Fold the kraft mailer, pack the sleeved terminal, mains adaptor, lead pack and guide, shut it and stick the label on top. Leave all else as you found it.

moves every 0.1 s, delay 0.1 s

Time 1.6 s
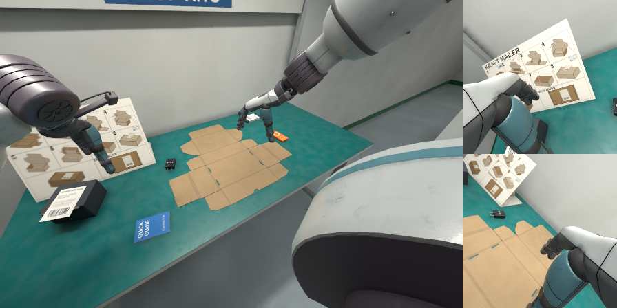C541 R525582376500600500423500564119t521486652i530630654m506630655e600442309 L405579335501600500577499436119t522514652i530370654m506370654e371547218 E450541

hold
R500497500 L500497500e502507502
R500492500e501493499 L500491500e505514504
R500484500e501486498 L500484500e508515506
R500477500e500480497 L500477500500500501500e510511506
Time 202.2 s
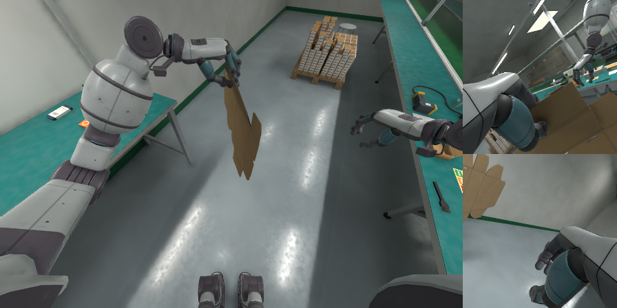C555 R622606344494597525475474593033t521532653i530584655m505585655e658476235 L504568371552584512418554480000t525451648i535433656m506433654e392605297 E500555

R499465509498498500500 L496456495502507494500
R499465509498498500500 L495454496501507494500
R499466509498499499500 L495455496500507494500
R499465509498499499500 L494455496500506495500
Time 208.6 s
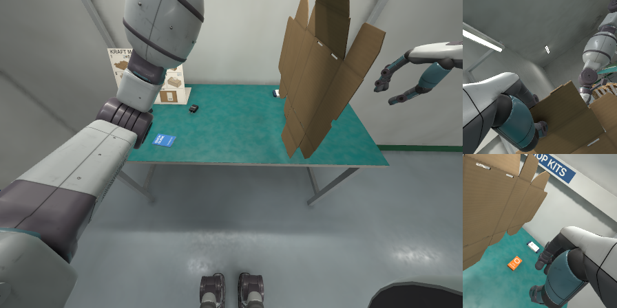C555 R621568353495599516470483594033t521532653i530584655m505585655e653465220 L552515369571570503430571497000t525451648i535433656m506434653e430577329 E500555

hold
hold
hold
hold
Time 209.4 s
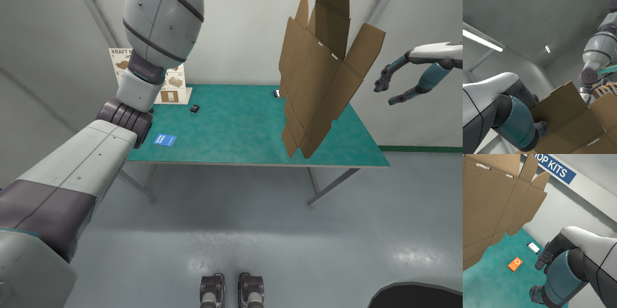C555 R621568353494598517470483594033t521532653i530584655m505585655e653466221 L552514369571571503429571497000t525451648i535433656m506434653e430577329 E500555

E500490
E500468
E500446
E500438
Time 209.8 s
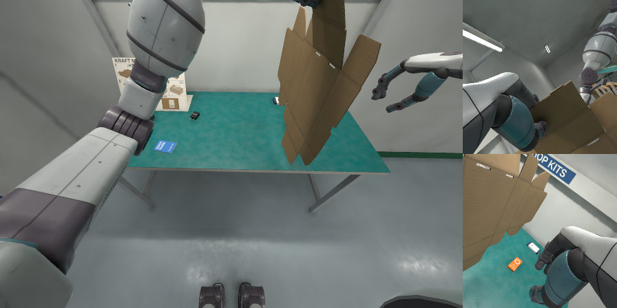C551 R621569352494598517470483594033t521532653i530584655m505585655e652467220 L552516368571571503429571497000t525451648i535433656m506434653e430578328 E500551

E500453
hold
hold
hold
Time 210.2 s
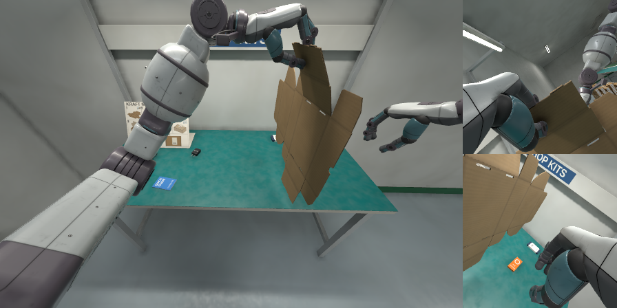C540 R621573350494598517470483594033t521532653i530584655m505585655e652471218 L551520366571571503429571497000t525451648i535433656m506434653e429582326 E500540

hold
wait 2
L509507500500502500500
L518514499500503500500e505501501
L523518499500504500500e501496502
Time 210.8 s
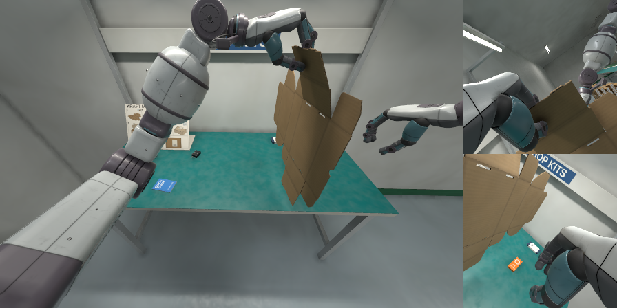C540 R621573350494598517470483594033t521532653i530584655m505585655e653471218 L553521366571571502429571497000t525451648i535433656m506434653e431583326 E500540

L521516500501504500500e497492502
L515518500501504500500e495495500
L507520500500503499500e496503498
L500520500500503499500
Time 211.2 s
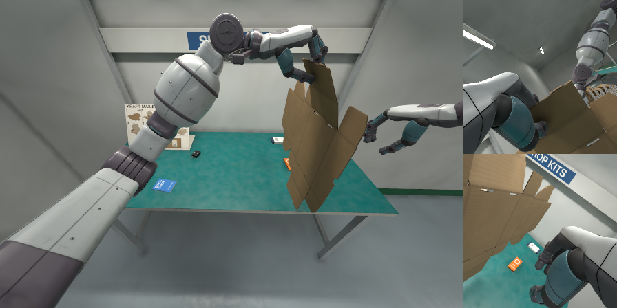C540 R621574350494598517470483594033t521532653i530584655m505585655e652471218 L561528365570571498429570502000t525451648i535433656m506434653e430581326 E500540

L495521500500503500500
L489520500500502500500e499522491
L483519499500501499500
L477517499
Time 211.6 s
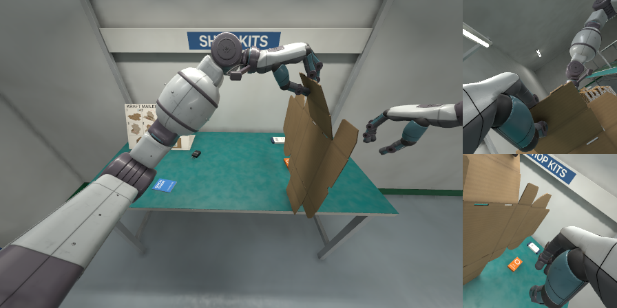C540 R621574350494598517470483594033t521532653i530584655m505585655e652471218 L559537365571571496430571504000t525451648i535433656m506434653e429587324 E500540

L471515499500500499500
L463513501
L458514501500501499500
L456512502
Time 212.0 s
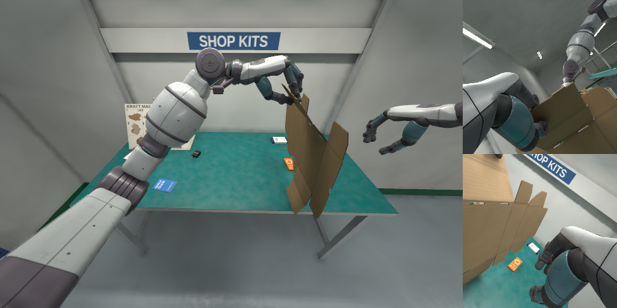C540 R621574350494598517470482594033t521532653i530584655m505585655e653471218 L547543365572569496431572504000t526451648i535433656m506434653e421595318 E500540

L456513501
L456514501500500500500
L457517501e471512481
L458521502499500499500e473512480
